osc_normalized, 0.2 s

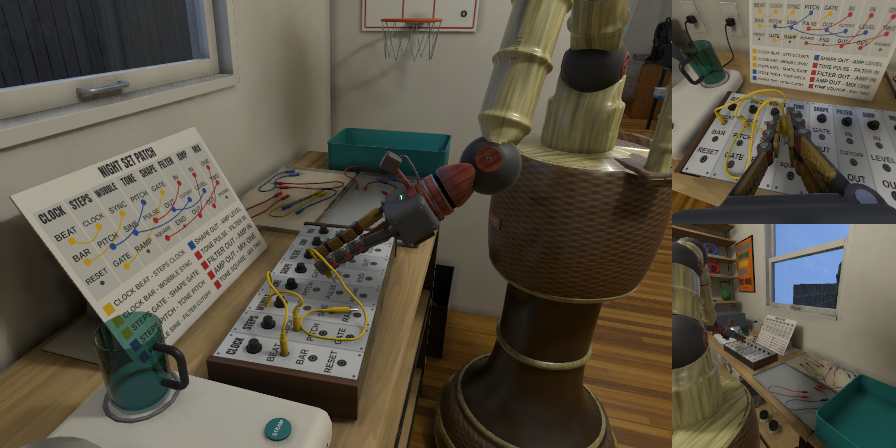R 653 397 971, 82 -11 -57, -11 -99 2, 8. Base. Camera 687 1012 1318, -7 -90 -42, -100 8 0

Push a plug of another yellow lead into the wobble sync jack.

[0.054, 0.064, 0.001, -0.049, -0.456, -0.004, 1.00, 0.000, 0.000, 0.000]
